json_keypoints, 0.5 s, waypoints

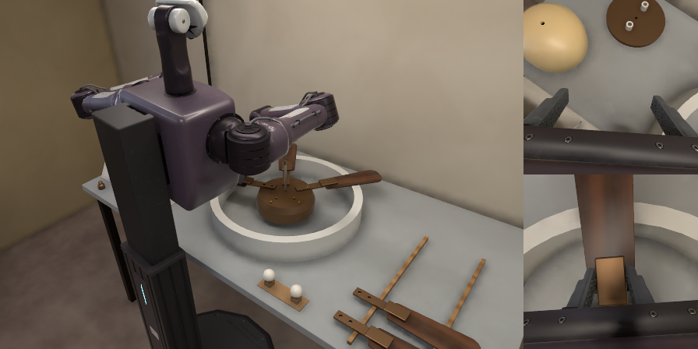R 374 172 114, -15 34 -93, 91 41 0, 39. L 362 434 235, 44 31 -84, 59 -81 1, 110. Base. Camera -466 -842 944, 58 62 -53, 72 -70 -4
{"right": {"points": [392.4, 130.7, 225.6, 347.1, 159.7, 114.3, 401.3, 183.9, 114.3]}, "left": {"points": [309.2, 397.3, 335.9, 400.3, 381.7, 235.5, 324.0, 487.0, 234.1]}, "base": [0.0, 0.0, 0.000]}

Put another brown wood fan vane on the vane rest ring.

{"right": {"points": [392.3, 130.0, 219.5, 351.4, 161.3, 108.3, 396.7, 181.5, 108.4]}, "left": {"points": [309.0, 396.8, 335.9, 400.2, 381.5, 235.5, 323.9, 486.7, 234.3]}, "base": [0.1, 0.0, 0.000]}
